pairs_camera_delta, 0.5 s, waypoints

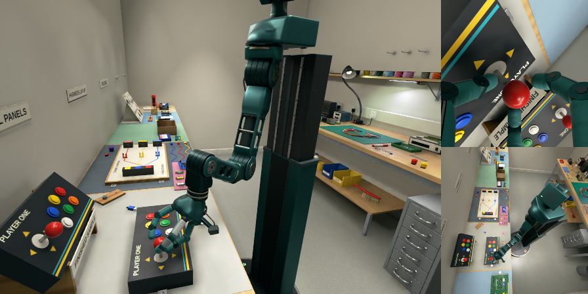R -161 259 620, -64 75 -17, -54 -60 -59, 49, tips 0 -33 152, 28 16 152, -28 16 152. Base. Camera 553, 4 -94 -33

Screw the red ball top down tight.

position x=-2 y=+0 z=+0 rotation rx=+2.5 ry=-57.2 rz=-19.6 grip=+1 thumb thumb_x=+0 thumb_y=+0 thumb_z=+0 index index_x=+0 index_y=+0 index_z=+0 middle middle_x=+0 middle_y=+0 middle_z=+0
